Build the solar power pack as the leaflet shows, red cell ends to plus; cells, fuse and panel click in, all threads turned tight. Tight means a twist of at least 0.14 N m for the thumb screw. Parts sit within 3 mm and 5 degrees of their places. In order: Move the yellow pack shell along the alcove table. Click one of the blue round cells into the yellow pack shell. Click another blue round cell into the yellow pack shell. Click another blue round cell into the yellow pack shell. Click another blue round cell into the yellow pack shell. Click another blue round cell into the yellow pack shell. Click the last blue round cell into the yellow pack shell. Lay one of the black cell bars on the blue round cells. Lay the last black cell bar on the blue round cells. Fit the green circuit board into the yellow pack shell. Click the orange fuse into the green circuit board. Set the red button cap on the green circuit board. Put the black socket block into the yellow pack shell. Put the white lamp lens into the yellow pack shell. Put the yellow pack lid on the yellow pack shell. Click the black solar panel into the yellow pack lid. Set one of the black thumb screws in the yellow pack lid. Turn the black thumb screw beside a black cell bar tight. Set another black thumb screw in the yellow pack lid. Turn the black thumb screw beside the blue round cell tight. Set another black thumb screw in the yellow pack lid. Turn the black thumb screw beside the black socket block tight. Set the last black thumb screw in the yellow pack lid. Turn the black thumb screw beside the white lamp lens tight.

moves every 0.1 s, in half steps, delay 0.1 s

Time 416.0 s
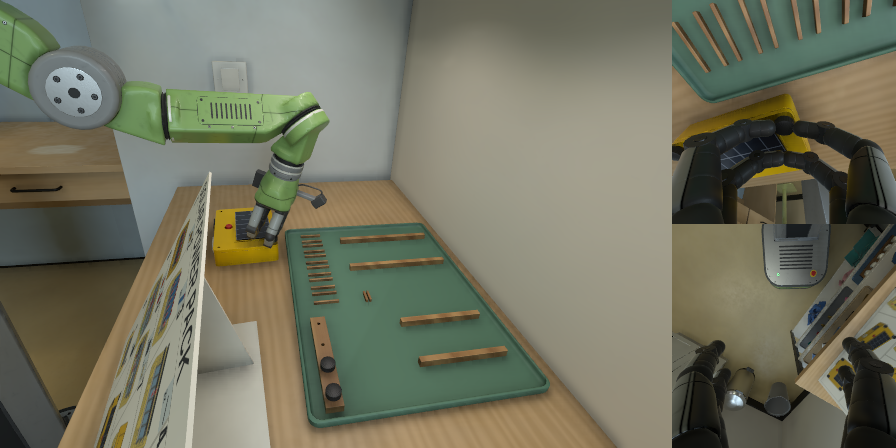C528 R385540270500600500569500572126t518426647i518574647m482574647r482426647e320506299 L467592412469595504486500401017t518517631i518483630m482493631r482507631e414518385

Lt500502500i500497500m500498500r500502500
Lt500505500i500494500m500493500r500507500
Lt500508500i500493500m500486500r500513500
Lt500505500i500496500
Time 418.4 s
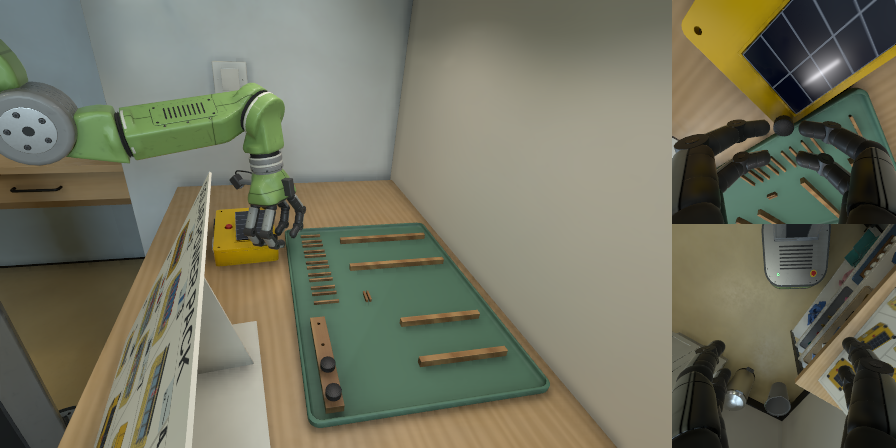C528 R385540270500600500569500572126t518426647i518574647m482574647r482426647e320506299 L476593409514599493546500589027t518522631i518478630m482478631r482521631e397530381

L497498518500386500500
L493500516500386500500
L491498514500386498500
L489498514500388500500
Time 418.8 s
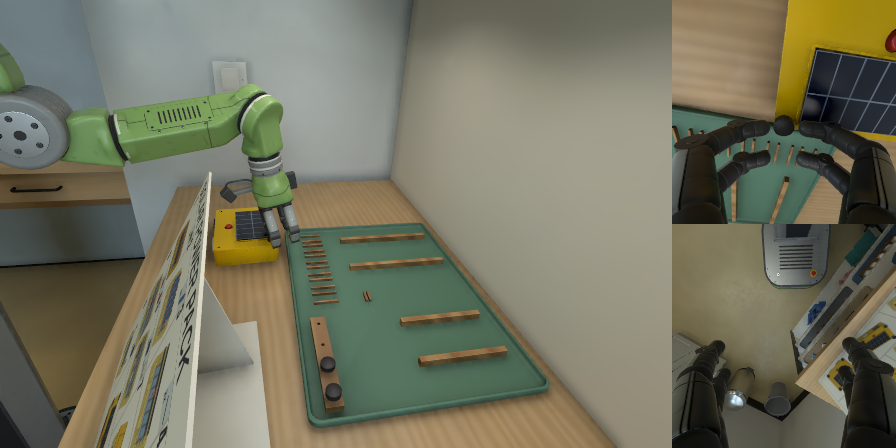C528 R385540270500600500569500572126t518426647i518574647m482574647r482426647e320506299 L476593414514599507456500590027t518522631i518478630m482478631r482521631e396531380

L486498511500388500500
L486498509500388500500
L482500505500386500500
L480498503500386500500
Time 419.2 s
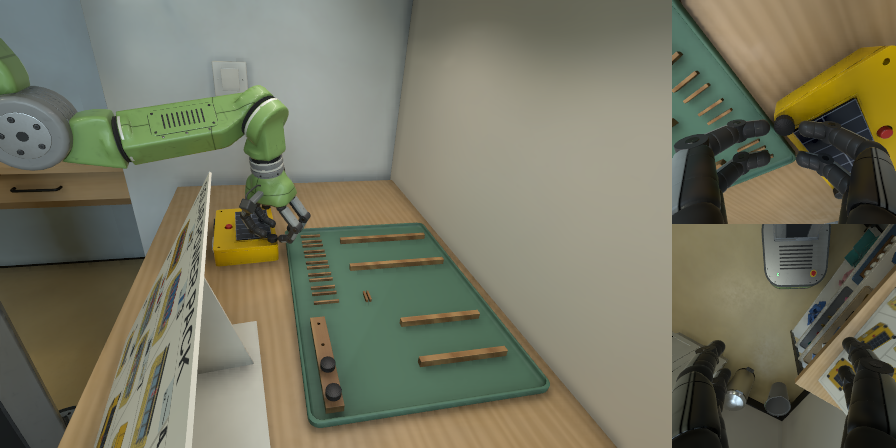C528 R385540270500600500569500572126t518426647i518574647m482574647r482426647e320506299 L474593416506599514408500538027t518522631i518478630m482478631r482521631e397531380

L482498499500388500500
L482498495498390500500
L486498493498404500500
L488498494500422502500
